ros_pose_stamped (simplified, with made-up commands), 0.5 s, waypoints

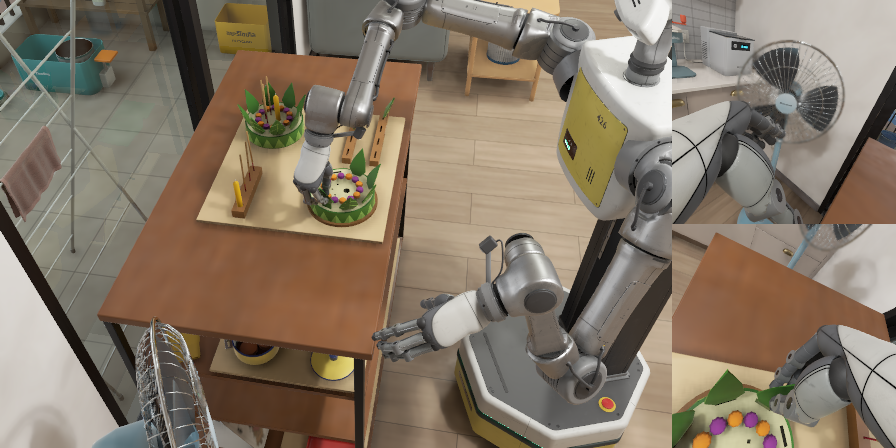R 680 -123 105, -20 -25 -95, 64 70 -31, 3, tips 17 42 134, 26 60 136, 7 61 135, -10 43 70. L 600 342 228, 50 -53 -68, -78 -62 -9, 104, tips 9 10 133, 25 -112 135, 6 -113 135, -11 -113 131. Camera 793 961 1155, -9 -68 -73, -99 16 -3
right_pose: {position: {x: 0.6801, y: -0.1226, z: 0.1046}, orientation: {x: -0.356, y: -0.921, z: 0.152, w: 0.048}}
right_gripper: {position: 0.0027}
right_thumb: {thumb_x: 0.0171, thumb_y: 0.0416, thumb_z: 0.1342}
right_index: {index_x: 0.0260, index_y: 0.0599, index_z: 0.1356}
right_middle: {middle_x: 0.0071, middle_y: 0.0610, middle_z: 0.1352}
right_ring: {ring_x: -0.0104, ring_y: 0.0432, ring_z: 0.0700}
left_pose: {position: {x: 0.6003, y: 0.3416, z: 0.2284}, orientation: {x: 0.817, y: -0.414, z: 0.376, w: 0.136}}
left_gripper: {position: 0.1037}
left_thumb: {thumb_x: 0.0088, thumb_y: 0.0099, thumb_z: 0.1331}
left_index: {index_x: 0.0249, index_y: -0.1124, index_z: 0.1349}
left_middle: {middle_x: 0.0065, middle_y: -0.1127, middle_z: 0.1353}
left_ring: {ring_x: -0.0114, ring_y: -0.1132, ring_z: 0.1313}

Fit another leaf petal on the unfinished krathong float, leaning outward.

right_pose: {position: {x: 0.6805, y: -0.1229, z: 0.0898}, orientation: {x: -0.356, y: -0.921, z: 0.152, w: 0.048}}
right_gripper: {position: 0.0000}
right_thumb: {thumb_x: 0.0171, thumb_y: 0.0426, thumb_z: 0.1342}
right_index: {index_x: 0.0257, index_y: 0.0585, index_z: 0.1351}
right_middle: {middle_x: 0.0070, middle_y: 0.0604, middle_z: 0.1355}
right_ring: {ring_x: -0.0104, ring_y: 0.0432, ring_z: 0.0703}
left_pose: {position: {x: 0.6004, y: 0.3416, z: 0.2283}, orientation: {x: 0.817, y: -0.415, z: 0.376, w: 0.136}}
